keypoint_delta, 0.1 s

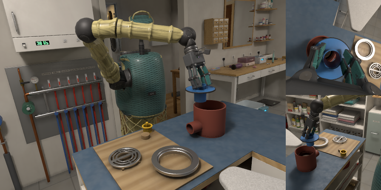R 254 210 834, 21 92 -33, -85 0 -53, 55. Camera 465, -2 28 96, 100 8 0

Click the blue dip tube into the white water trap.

R535522513493500496513500503
